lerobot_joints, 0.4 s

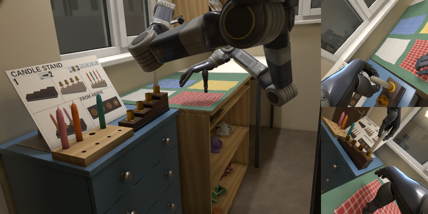R joints 91 24 -55 108 64 -83 -45, 437 -331 841, 27 15 -95, 84 45 31, 96, tips 15 -12 123, 21 106 124, 4 106 125, -13 107 122, -28 104 102. L joints -15 81 -59 61 39 -83 41, 553 -181 975, 2 -2 -100, -91 42 -2, 15, tips 15 -30 124, 24 -61 126, 7 -59 125, -10 -41 60, -21 -40 55. Torso joints 499. Base. Camera -28 791 1121, 48 -83 -29, -87 -48 -8
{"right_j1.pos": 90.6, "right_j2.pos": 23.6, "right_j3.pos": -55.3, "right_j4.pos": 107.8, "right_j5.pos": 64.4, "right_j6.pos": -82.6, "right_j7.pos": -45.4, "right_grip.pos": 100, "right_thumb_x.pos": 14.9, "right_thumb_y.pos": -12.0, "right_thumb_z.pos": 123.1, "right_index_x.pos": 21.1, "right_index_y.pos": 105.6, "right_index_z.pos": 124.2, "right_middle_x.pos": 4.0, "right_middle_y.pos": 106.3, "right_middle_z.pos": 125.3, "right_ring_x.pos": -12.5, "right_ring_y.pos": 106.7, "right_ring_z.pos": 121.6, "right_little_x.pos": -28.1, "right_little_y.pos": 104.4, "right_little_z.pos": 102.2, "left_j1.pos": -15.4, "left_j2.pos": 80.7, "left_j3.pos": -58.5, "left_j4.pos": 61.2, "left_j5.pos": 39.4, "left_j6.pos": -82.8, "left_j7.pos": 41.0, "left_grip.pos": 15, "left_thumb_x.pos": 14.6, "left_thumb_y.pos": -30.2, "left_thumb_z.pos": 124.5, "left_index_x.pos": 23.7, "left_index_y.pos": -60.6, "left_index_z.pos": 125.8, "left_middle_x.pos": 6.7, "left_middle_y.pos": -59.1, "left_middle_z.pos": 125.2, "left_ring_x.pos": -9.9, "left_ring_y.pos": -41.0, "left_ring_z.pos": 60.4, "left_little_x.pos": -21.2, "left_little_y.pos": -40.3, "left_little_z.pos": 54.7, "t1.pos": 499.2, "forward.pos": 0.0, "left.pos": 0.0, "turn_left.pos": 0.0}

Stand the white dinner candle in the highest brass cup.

{"right_j1.pos": 90.7, "right_j2.pos": 23.6, "right_j3.pos": -55.3, "right_j4.pos": 107.8, "right_j5.pos": 64.4, "right_j6.pos": -82.6, "right_j7.pos": -45.4, "right_grip.pos": 100, "right_thumb_x.pos": 14.9, "right_thumb_y.pos": -12.0, "right_thumb_z.pos": 123.1, "right_index_x.pos": 21.1, "right_index_y.pos": 105.6, "right_index_z.pos": 124.3, "right_middle_x.pos": 3.9, "right_middle_y.pos": 106.3, "right_middle_z.pos": 125.3, "right_ring_x.pos": -12.6, "right_ring_y.pos": 106.7, "right_ring_z.pos": 121.6, "right_little_x.pos": -28.2, "right_little_y.pos": 104.3, "right_little_z.pos": 102.2, "left_j1.pos": -15.3, "left_j2.pos": 80.8, "left_j3.pos": -58.4, "left_j4.pos": 61.4, "left_j5.pos": 39.4, "left_j6.pos": -83.0, "left_j7.pos": 41.0, "left_grip.pos": 1, "left_thumb_x.pos": 15.5, "left_thumb_y.pos": -34.7, "left_thumb_z.pos": 123.5, "left_index_x.pos": 23.2, "left_index_y.pos": -57.1, "left_index_z.pos": 124.8, "left_middle_x.pos": 6.3, "left_middle_y.pos": -57.7, "left_middle_z.pos": 124.9, "left_ring_x.pos": -10.0, "left_ring_y.pos": -40.9, "left_ring_z.pos": 60.8, "left_little_x.pos": -21.0, "left_little_y.pos": -39.9, "left_little_z.pos": 55.7, "t1.pos": 499.2, "forward.pos": 0.0, "left.pos": 0.0, "turn_left.pos": 0.0}
